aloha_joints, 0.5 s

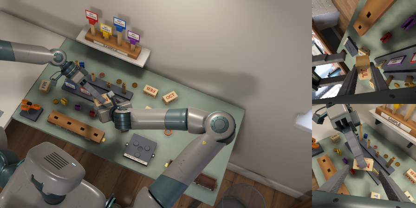R joints 109 25 -104 135 -124 57 -99, 504 62 939, 43 51 -74, 73 -69 -5, 90. L joints 112 50 -125 114 151 -37 173, 530 103 909, -8 -78 -62, 45 52 -72, 35. Torso joints 581. Base. Camera -94 -286 2269, 46 11 -88, 39 -92 9
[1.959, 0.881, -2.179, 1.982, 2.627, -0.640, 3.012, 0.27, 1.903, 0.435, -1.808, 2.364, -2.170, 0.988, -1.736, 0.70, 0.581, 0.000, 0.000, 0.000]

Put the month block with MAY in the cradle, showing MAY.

[1.958, 0.872, -2.181, 1.988, 2.636, -0.625, 3.014, 0.20, 1.893, 0.429, -1.807, 2.362, -2.193, 0.989, -1.729, 0.70, 0.581, 0.000, 0.000, 0.000]
